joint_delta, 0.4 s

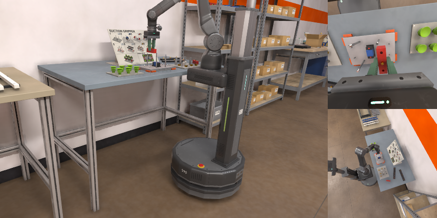R joints -46 28 98 0 54 48, 397 258 998, 0 0 -100, 2 100 0, 23. Torso joints 490. Base. Camera -880 1415 1153, 66 -68 -33, -70 -71 5

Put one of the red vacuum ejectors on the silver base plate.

R478562477500462518478 B500500500
